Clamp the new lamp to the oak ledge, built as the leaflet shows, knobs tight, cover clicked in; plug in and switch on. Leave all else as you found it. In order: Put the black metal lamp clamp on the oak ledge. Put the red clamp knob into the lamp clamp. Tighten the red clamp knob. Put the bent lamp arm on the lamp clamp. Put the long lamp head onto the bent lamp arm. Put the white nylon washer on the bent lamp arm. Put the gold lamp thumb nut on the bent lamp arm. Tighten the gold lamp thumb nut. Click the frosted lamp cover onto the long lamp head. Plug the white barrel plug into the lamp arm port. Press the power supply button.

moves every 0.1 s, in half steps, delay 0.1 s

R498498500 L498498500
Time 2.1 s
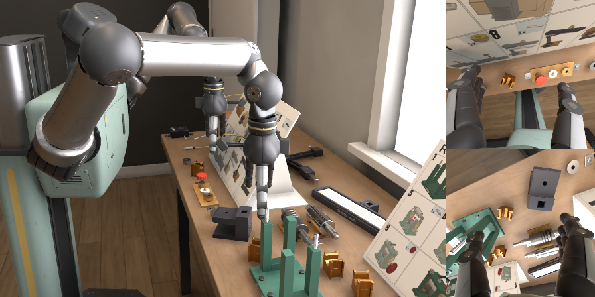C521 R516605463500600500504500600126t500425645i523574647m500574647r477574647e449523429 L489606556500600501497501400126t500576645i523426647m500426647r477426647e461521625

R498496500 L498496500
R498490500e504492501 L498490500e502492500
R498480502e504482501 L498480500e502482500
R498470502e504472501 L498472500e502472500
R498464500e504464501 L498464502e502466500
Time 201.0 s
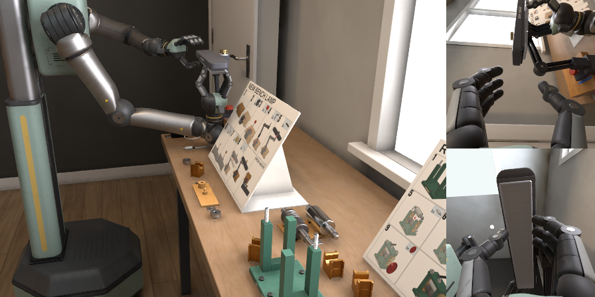C521 R489565619501400494598500522040t500470645i523527646m500527646r477527646e403603627 L469557682575500433500600500061t500540645i523462646m500462646r477462646e381552799

L522496414500484500500t500499500i500501500m500501500r500501500e575542422
L522496416500484500500t500496500i500502500m500502500r500502500e570540415
L519498420500484500500t500498500i500503500m500503500r500503500e565540408
L518498426500484498500i500501500m500501500r500501500e558536403
L518496432500484498500t500495499i500502500m500502500r500502500
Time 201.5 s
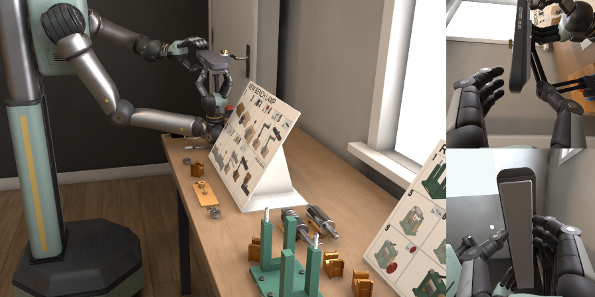C521 R489565618501400494598500522040t500470645i523527646m500527646r477527646e403603627 L475556662583500444500600500055t500537645i523464646m500464646r477463647e399563778

L517496436500484500500t500499500i500500501m500500501r500501500
L516498440500486500500t500497500i500502500m500502500r500502500
L516498442500488500500t500501500e532508416
L513498447500488500500e529500421
L510496455500488500500
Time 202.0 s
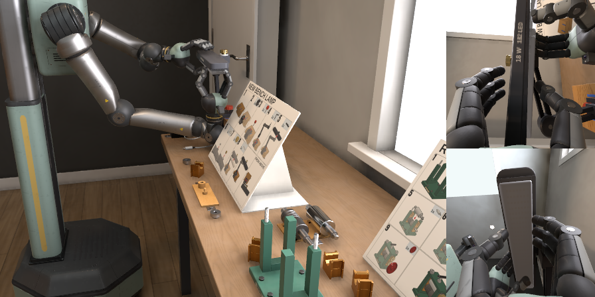C521 R489565618501400494598500522040t500470645i523527646m500527646r477527646e403603627 L481556644590500456500600500051t500534645i523465647m500465647r477465647e409569754

L507498463500490500500
R498496502 L506498473500492498500
hold
L496498497
hold
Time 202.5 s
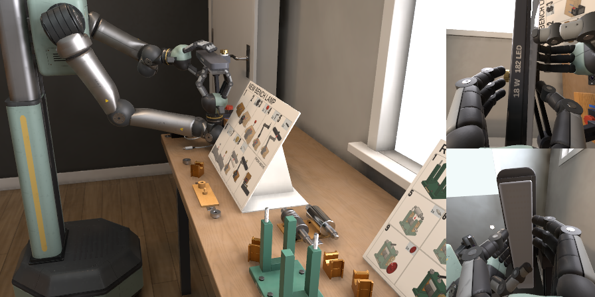C521 R489565618501400494598500522040t500470645i523527646m500527646r477527646e403603627 L484556635593500463500600500052t500535645i523466646m500466646r477466647e413569739

Lt500499500i500502500m500501500r500502500
Lt500495500i500505500m500505500r500505500
Lt500492500i500508500m500508500r500508500
Lt500489500i500511500m500511500r500511500
Lt500498500i500501500m500501500r500501500
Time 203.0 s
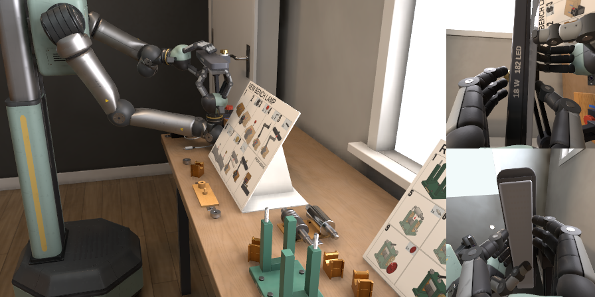C521 R489565618501400494598500522040t500470645i523527646m500527646r477527646e403603627 L484556635593500463500600500042t500531645i523471647m500471646r477471647e413569739

Lt500496500i500502500m500502500r500502500
Lt500497499r500501499
Lt500496499i500503499m500502499
L498496502t500496499m500502499r500503499
Lm500502500r500502500
Li500501500
Lr500501500
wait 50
Rt500521494i500488497m500490498
Rt500510498i500494499m500495499r500495499
Rt500499500i500500501m500500501r500500501
R496496499i500501500m500501500r500501500
Lr500502500
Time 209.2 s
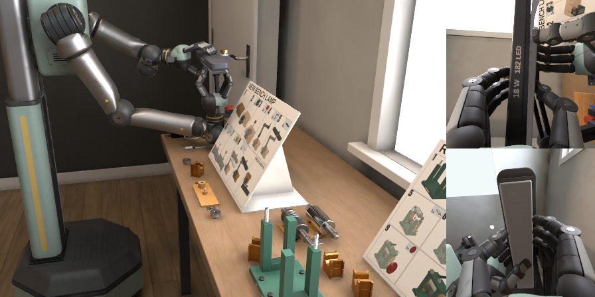C521 R489565618501400494598500522042t500469645i523528647m500528647r477528647e403603627 L484556635593500463500600500034t500527645i523476646m500476646r477476646e413569739

Rt500499500i500501499m500501499r500501500 Li500502500
Rm500501500r500502500
Rt500495500i500505500m500506500r500506501
Rt500493500i500507500m500507500r500510500 Lt500496500i500501500m500501500
Rt500494500r500511500
Rr500505500 Lt500496500i500502500m500501500r500502500
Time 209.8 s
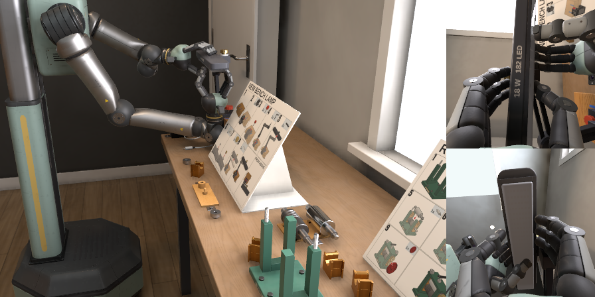C521 R489565618501400494598499522053t500464645i523534646m500534646r477535647e403603627 L484556635593500463500600500032t500526645i523476646m500476646r477477646e413569739

Rr500501500 Lm500502500
Rr500498500 Lt500496499r500503499
R498498502 Lt500496499i500503500
Li500503499r500503499
R498498500
R498500498
R499500496
R498502498
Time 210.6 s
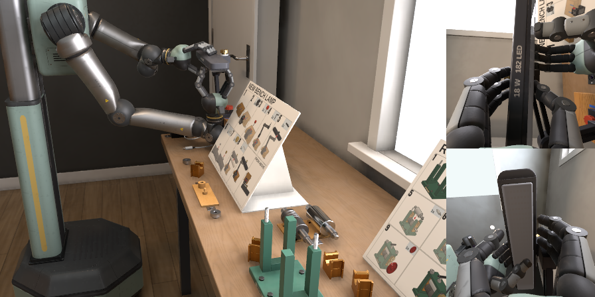C521 R489565618501400494598499522058t500461645i523536646m500536646r477537646e404603627 L484556635593500463500600500031t500525645i523477646m500477647r477477646e413569739

R498502500
hold
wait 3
R495496503 L495498503
L495496503
Li500502500
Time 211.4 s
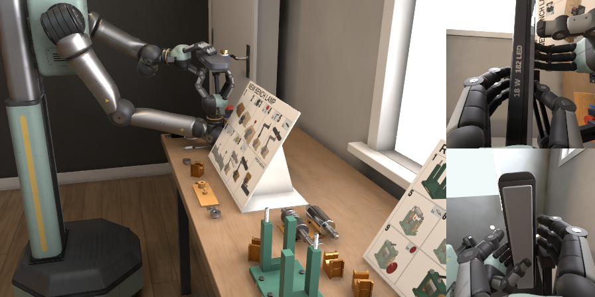C521 R489566617501400494598499522058t500461645i523536646m500536646r477537646e404603627 L484556635593500463500600500031t500525645i523477646m500477647r477477646e413569739

hold
hold
hold
hold
Lt500495499
hold
hold
hold
hold
Lt500492498i500504499m500503499r500504499
Lt500483494i500509498m500508498r500509498
Lt500473489i500514496m500513496r500514496
Lt500471487i500515495m500514496r500516495
Lt500471487i500516495m500515496
Lr500516495
Lt500472487
Li500515495
Lm500514495
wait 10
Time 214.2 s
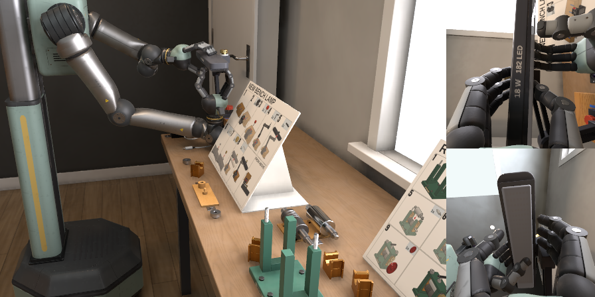C521 R489566617501400494598499522058t500461645i523536646m500536646r477537646e404603627 L484556635593500463501600500026t500523645i523479646m500479646r477480646e413569739

hold
hold
hold
hold
hold
hold
hold
hold
hold
hold
hold
hold
hold
Lr500516494
hold
hold
hold
hold
Lm500513496
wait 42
R496498501495500503500 Lt500482494i500509498m500508498r500510497
R496500499493498507500 Lt500497499i500502500m500501500r500502500
R496502497491498509500 Lt500501500i500499500m500499500r500499500
R494502499491500509500 L495498503
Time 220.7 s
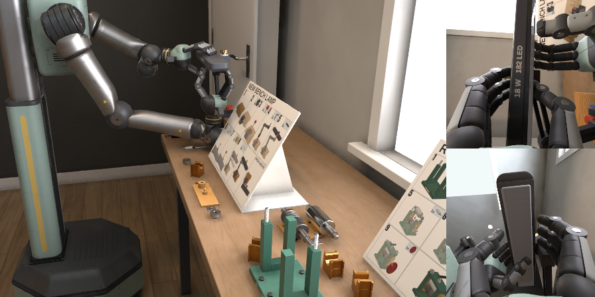C521 R489566617504400497597504523058t500461645i523536646m500536646r477537646e402604624 L484556635593500463501600500028t500524645i523478647m500478647r477479646e413569739

R486502496493500509500 L495498505t500500499i500499500m500499500r500499500
R477502493495498507500 L495498507t500500499i500499500r500499500
R463500487 L491498519500504500500t500503500i500496500m500496500r500496500
R454498482 L485498532500506500500t500508500i500492500m500492500r500492500
R450498481 L477498549500510500500t500512500i500489500m500489500r500489500e482500570
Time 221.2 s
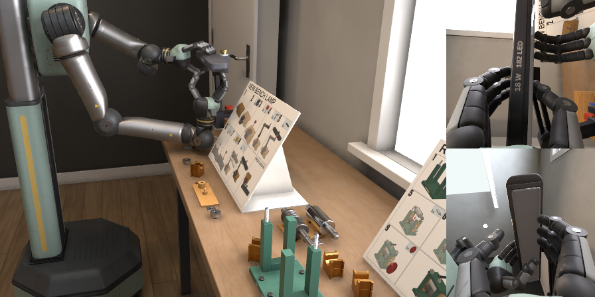C521 R483567614511401502597511523058t500461645i523536646m500536646r477537646e394608616 L483556638592500461500600501034t500527645i523475647m500476647r477476646e413569742

R448498479500500498500 L467498560500514500500t500511500i500489500m500489500r500489500e473496591
R447496476501500496500 L458498571500516500500e461492608
R443494472501500492500 L449498576500518500500e450484616
R442494470501500490500 L445498579498520500500e441472621
R442494470501500490500 L442498581498522500500e433460618
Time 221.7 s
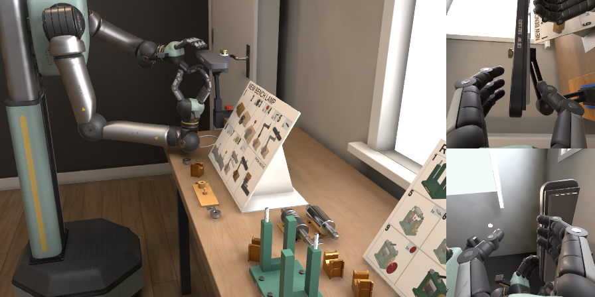C521 R469566607507400502597507523058t500461645i523536646m500536646r477537646e381612612 L472556656586500449500600500057t500538645i523464647m500464647r477464646e404567767

R442494470503500490500 L442500581500522500500e424452615
R445494472503500490500 L447500579500522500500e417446606
R466496481 L451500578500522500500e410444595
R487498492 L455500575500522500500e410444578
L471500547500514500500
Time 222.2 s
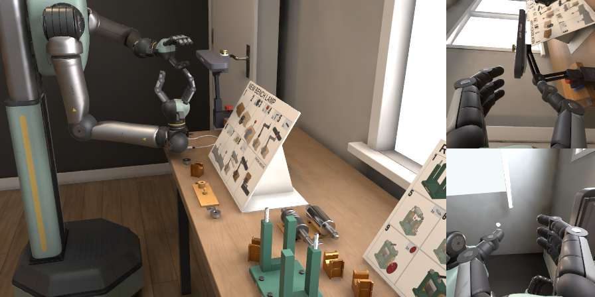C521 R457565601501400500597501523058t500461645i523536646m500536646r477537646e372613614 L457556677574500433500600500057t500539645i523463647m500464647r477464646e383555797

L490500515500506500500
hold
hold
hold
hold
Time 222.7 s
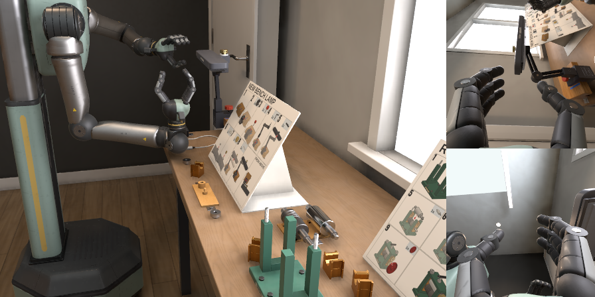C521 R457565601501400500597501523058t500461645i523536646m500536646r477537646e373613615 L455556681571500430500600500057t500539645i523463647m500464647r477464646e375550802

hold
R498500498 L500498498
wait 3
Rt500498501i500504501m500503501r500504501
Rt500489503i500518502m500511503r500515501
Rt500479503i500538499m500524502r500542497
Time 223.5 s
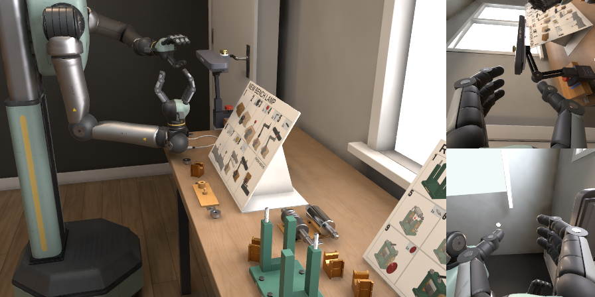C521 R457565601500400500597500523059t500461645i523537646m500537647r477538647e373613615 L455556681571500430500600500057t500539645i523463647m500464647r477464646e375550802

Rt500470500i500557485m500531500r500553488
Rt500472497i500542486m500527497r500543486
Rt500481497i500529484r500525487
Ri500513490r500514490
hold
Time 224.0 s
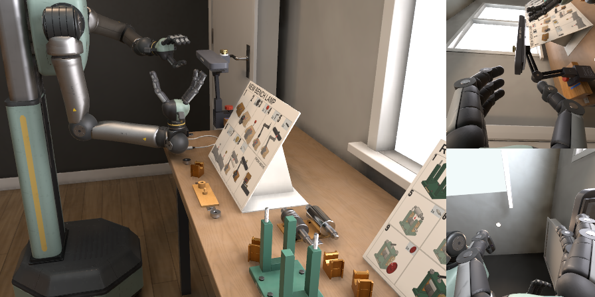C521 R457565601500400500597500523126t500429646i523595635m500572647r477595635e373613615 L455556681571500430500600500057t500539645i523463647m500464647r477464646e375550802

hold
Lt500496502i500501501m500501501r500501501
Lt500478505i500505504m500505504r500506504
Lt500455502i500517508m500516508r500516508
Lt500437491i500523507m500523507r500523508
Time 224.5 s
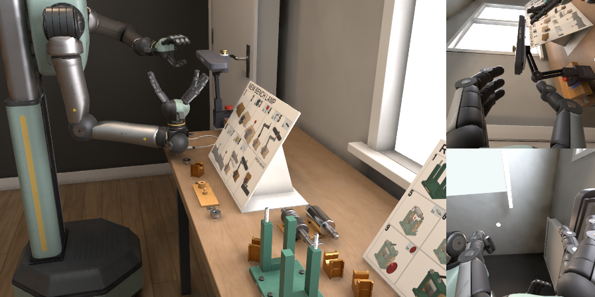C521 R457565601500400500597500523126t500425645i523602629m500574646r477602630e373613615 L455556681571500430500600500052t500534647i523464648m500464648r477464648e375550802

Lt500440482i500524504m500523504r500523505
hold
Li500509500
Lt500488492i500505499m500510499r500505498
Lt500496496i500508492m500523491r500506492
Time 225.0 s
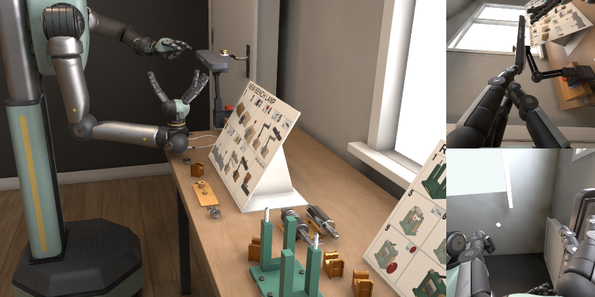C521 R457565601500400500597500523126t500424645i523602629m500574646r477602630e373613615 L455556681571500430500600500000t500481644i523489656m500471657r477489656e375550802

Lt500507499i500505475m500523475r500505477
Lt500517501i500501460m500517458r500500460
Lt500516500i500490462m500513457r500492461
Lt500516502i500489477m500514465r500490479
Lt500509500r500493494
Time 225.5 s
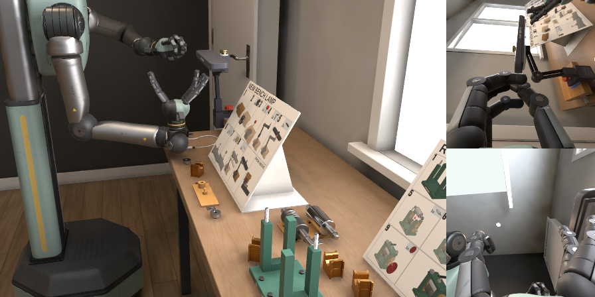C521 R457565601500400500597500523126t500424645i523602629m500574646r477602630e373613615 L455556681571500430500600500000t500493644i523497617m500483626r477497618e375550802

Lt500506500m500499495r500496497
Lt500502500i500498499m500500498
R491500519492484497500t500503500m500496500 Lt500501501
R482500554481456493500t500507500m500492500 Lt500501501
R477502578473438492500t500510499m500490500e486500442 Lt500500501m500501499
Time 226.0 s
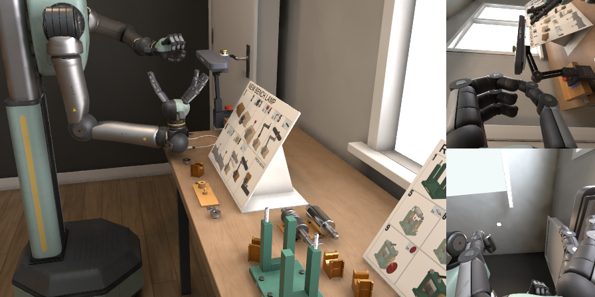C521 R456566603500400502596500528126t500425645i523602629m500573646r477602630e372613614 L455556681571500430500600500000t500501644i523489608m500487609r477490608e375550802

R474502585469432494500t500510499m500490500
R474502583466430497500t500509499m500490500
R475502581464432501500t500508500m500489500 Lt500499500m500501500
R477502580463432503500t500507500m500489500 Lm500501500
R478502574461432507500t500506500m500488500
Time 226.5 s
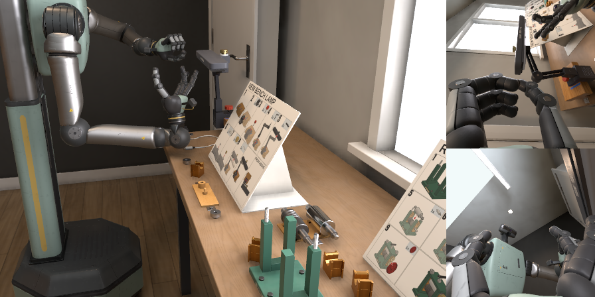C521 R450566626487404526561513578101t500439645i523602629m500557647r477602630e372611594 L455556681571500430500600500000t500501645i523489608m500488608r477489608e375550802

R480502570458432508500t500507500m500488497
R481502564456434510500t500507500m500488493
R486500557456436514500t500508500m500489489
R489500549453438516500t500509499m500490487
R493500537453438518500t500509496m500490491
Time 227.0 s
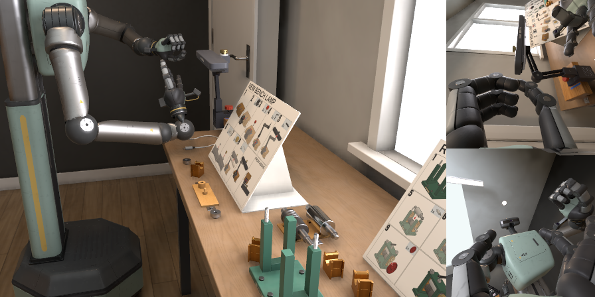C521 R445567645472416546502547588072t500448645i523602629m500538640r477602630e386600572 L455556681571500430500600500000t500500645i523489608m500489608r477489608e375550802

R497500524451438519500t500510493m500490495
R501500510449440521500t500509489m500490498
R505502495449442521500t500510487m500494499
R506506485447446521500t500510490m500495500
R507510481445452521500t500509494m500497500
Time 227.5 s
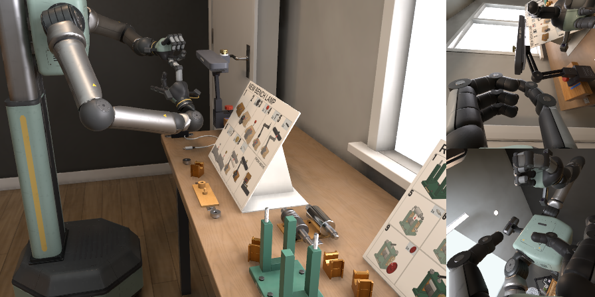C521 R444569650456433559448573544043t500463635i523602629m500523631r477602630e403585560 L455556681571500430500600500000t500500645i523489608m500489608r477489608e375550802

R503514480443456520500t500507498
R496518485441462520500t500506500
R491522495441470518500t500506501
R486526502439476516500t500503500i500500501m500498499
R480530511439482516500t500506498i500498502m500491496r500498501
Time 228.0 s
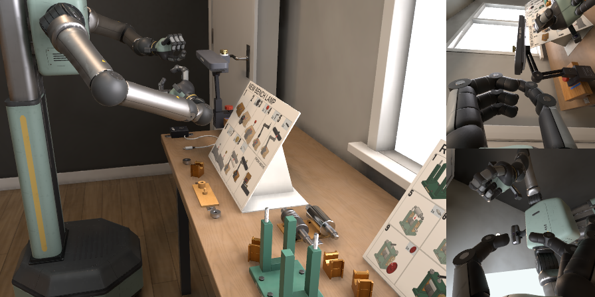C521 R444574646442457569427566480029t500474629i523602629m500521631r477602630e416563552 L455556681571500430500600500000t500500645i523489608m500489608r477489608e375550802

R477532517440486514500t500502500i500500501m500499500r500500499
R475534523438490514500t500501500m500498500
R472534526438494514500t500501501i500501499m500504502r500502498
R472536528438496514500m500503501r500502498e519460507
R474536529438500512500
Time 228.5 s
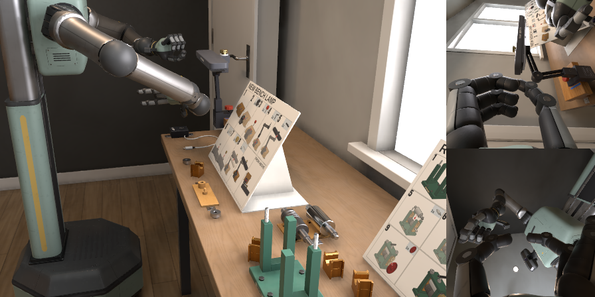C521 R439584651437490577424530442022t500478629i523602629m500517630r477598633e424542550 L455556681571500430500600500000t500500645i523489608m500489608r477489608e375550802

R476534529440502512500
R478534525440506512500r500502498
R479534523438510512500
R483534522440512510500r500503497
R487534518442516510500
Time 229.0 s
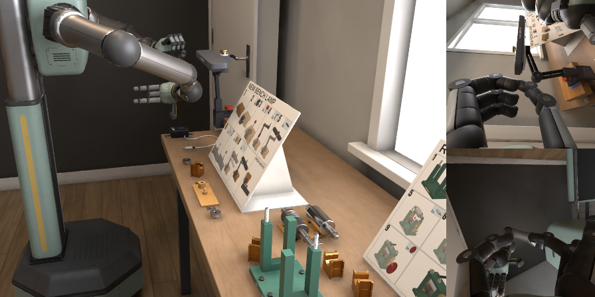C521 R433596658439527575420484442024t500478629i523603629m500520630r477595635e426537551 L455556681571500430500600500000t500500645i523489608m500489608r477489608e375550802

R490532515442518510500r500505496
R495532507442522510500
R502532502444526508500
R507532495445528506500r500504496
R512530488445532504500r500504496e521482521
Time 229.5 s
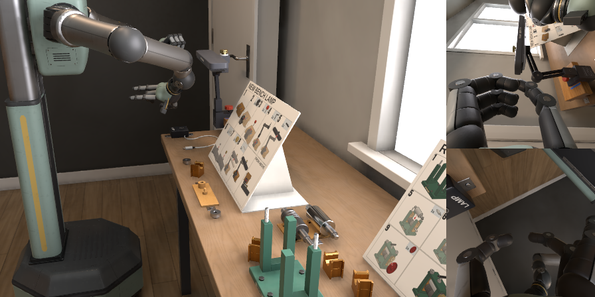C521 R431606661448559562416452476024t500479629i523603629m500520630r477599633e430534555 L455556681571500430500600500000t500500645i523489608m500489608r477489608e375550802

R519528478447534503500e519480521
R526528471449538501500r500503498e516484518
R533528464452542499500
R538528457454544498500r500504496
R543526449456544496500r500502498
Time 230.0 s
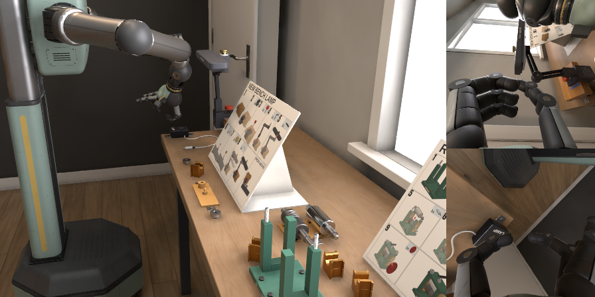C521 R438615654464583542419450530024t500479629i523603629m500520630r477600631e434530559 L455556681571500430500600500000t500500645i523489608m500489608r477489608e375550802

R548526442457548492500
R553524439459550488500
R555524435463550487500
R558524433466548485500e507494509
R558526431468548483500e509492511
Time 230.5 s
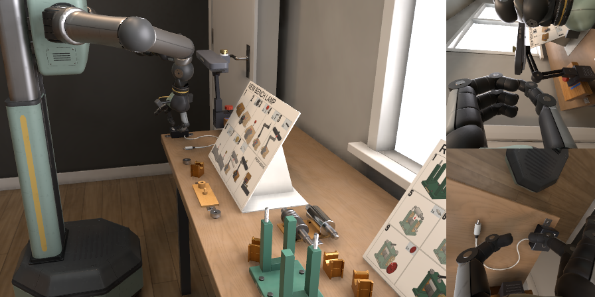C521 R453623637485597519442476578024t500479629i523603629m500520630r477602629e435529560 L455556681571500430500600500000t500500645i523489608m500489608r477489608e375550802

R548526442474540484500 L498498500
R536528461482528487500
R517524476489516492500
R505512491
hold
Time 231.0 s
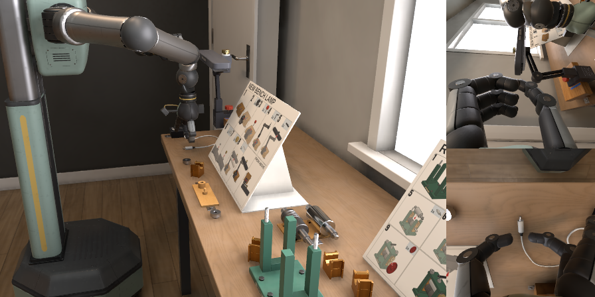C521 R465630623500600500469500595024t500479629i523603629m500520630r477602629e437529562 L455556681571500430500600500000t500500645i523489608m500489608r477489608e375550802

hold
hold
R495510503500502500500
R495522505500504500500
R497526506
